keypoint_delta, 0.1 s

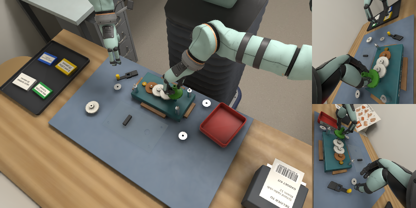R -186 599 533, 0 100 0, 2 0 -100, 27, tips 13 20 105, 18 59 106, 3 59 105. L -2 620 411, 0 100 0, 92 0 38, 9, tips 13 -27 104, 18 -50 106, 3 -49 104. Base. Camera 1558, -8 86 50, 100 10 0

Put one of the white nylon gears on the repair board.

R527503483499501504499501495t500500500i500500500m500501500 L500481500490501497508501504t502487496i499510496m500502499 B500500500
